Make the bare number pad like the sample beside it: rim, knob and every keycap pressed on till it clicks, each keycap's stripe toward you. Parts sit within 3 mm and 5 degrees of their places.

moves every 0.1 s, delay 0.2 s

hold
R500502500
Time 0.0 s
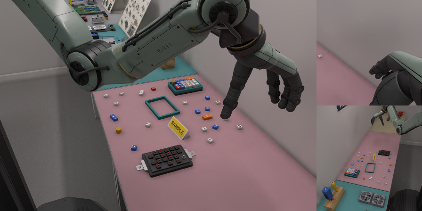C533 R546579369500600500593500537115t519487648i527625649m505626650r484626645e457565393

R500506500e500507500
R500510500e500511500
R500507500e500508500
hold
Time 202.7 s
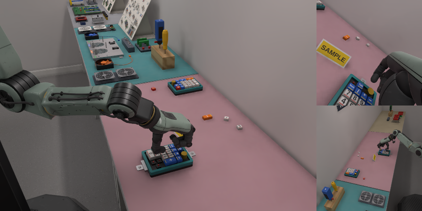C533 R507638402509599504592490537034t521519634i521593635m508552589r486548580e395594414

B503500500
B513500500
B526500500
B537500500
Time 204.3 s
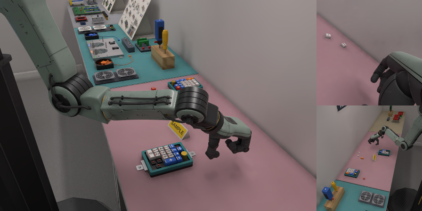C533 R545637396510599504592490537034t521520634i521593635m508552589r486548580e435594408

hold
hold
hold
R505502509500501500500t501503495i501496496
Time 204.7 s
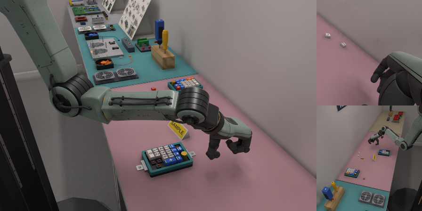C533 R546638396510599504592490537034t521520634i521593635m508552589r486548580e435594408

R511504519500503501500t501507495i501493496
R517503530499505501500t501510496i501490496
R520501538499506501500t501510499i501490499
R522500543499507502500i501494499
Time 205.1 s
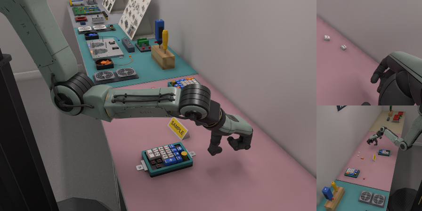C533 R551639404508600503594491533024t522526629i522586631m508552589r486548580e437594411

R524500545499507502500t500502500i500499500
R525504546500507501500t500496499i500496499r500500499
R524509546500508501500t500496499i500499500r501500500
R522511541500507501500t500501500r500500501
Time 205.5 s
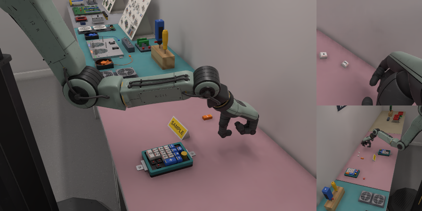C533 R561640423505600501597495523016t522531629i523581630m508552589r486548580e444591417

R518511534500505500500t501500500i500499500r500500501
R513511524500504500500t500503499i500497499m500500499r500500498
R508509515500503500500t500501500i500501500m500500501r500500499
R504504507t500501500i500500501
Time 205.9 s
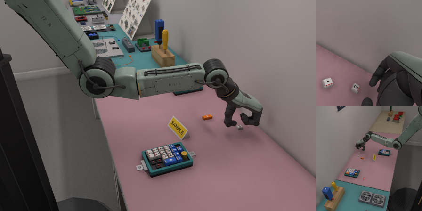C533 R570645439503600500599497514016t522530628i523578630m508552589r487548580e452587424

Rt500502501i500502501r500500501
hold
hold
R500504502t500501500i500498500
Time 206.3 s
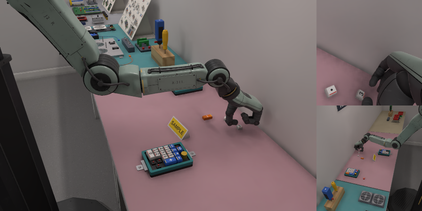C533 R571646441504600500599496513014t522533629i523579631m508552590r487548579e453587424

R500508504t500504500i500495500
R500510504t500502499i500498499m500500499
R500511503t500504498i500497498m500500497r500500497
R500508501t500501500i500498500m500501500r499500500
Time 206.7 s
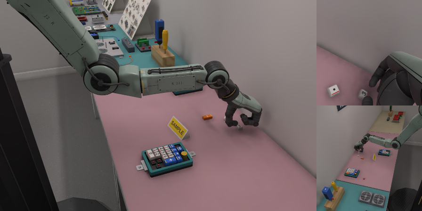C533 R571649442504600500599496513009t522535629i523576631m508552590r487548580e454587425

R500504500t500498500i500500501m500500501r500500501
R500501500t500501500i500498500m500501500r500500501
Rt500501500i500499500m500500501r500500501
Rt500501500i500498499m499500500
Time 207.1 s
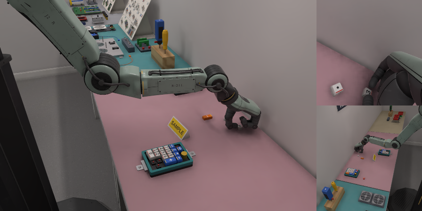C533 R571651442504600500599496513008t522536628i524575630m508553589r487548579e454587425

Rt500503499i501496499m500500498r500500498
Rt500502500i500499500m500500501r501500500
Rt500504501i501496501m500500501r500500501
Ri500496501r500500501
Rt499503500
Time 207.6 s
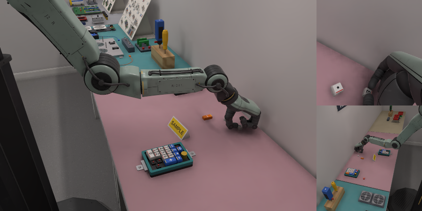C533 R571651442504600500599496513004t523539628i524572630m508552589r487548579e454587425

Rt500500499i500499499
Rt500503498i500497498m500500498r500500498
Rt501505497i501495497m500500496r500500496
Ri501495497
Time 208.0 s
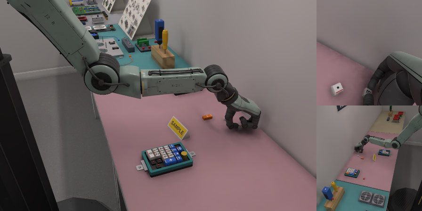C533 R571651442504600500599496513003t522539629i524571631m508552589r487548579e454587425

Rt501507497i501494497m500500496r500500496
R500495500m500500496r500500497
R498489499m500500496r500500497
R490480493500505501500m500500496r500501497
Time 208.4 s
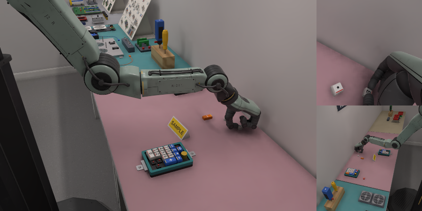C533 R571651442504600500599496513003t522539629i524571631m508552584r487548574e454587425

R479474487500512502500
R466477479500518502500m500500496r500501497
R456485473500523503500
R450494469500527504500m500500497r500501497
